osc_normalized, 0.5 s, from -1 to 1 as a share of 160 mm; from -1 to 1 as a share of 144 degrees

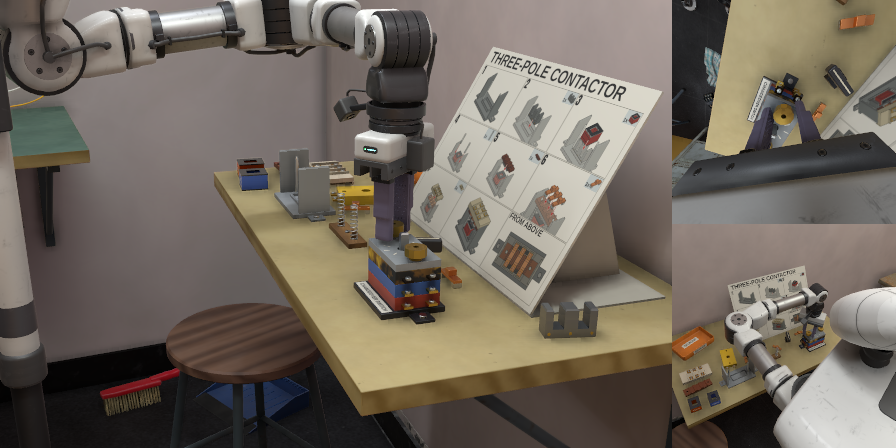R 494 -439 82, -1 0 -100, 95 30 0, 32. Base. Camera -180 -1173 424, 59 74 -32, 78 -62 0

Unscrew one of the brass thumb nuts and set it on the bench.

[-0.001, 0.000, 0.001, 0.000, 0.000, -0.015, 0.75, 0.000, 0.000, 0.000]
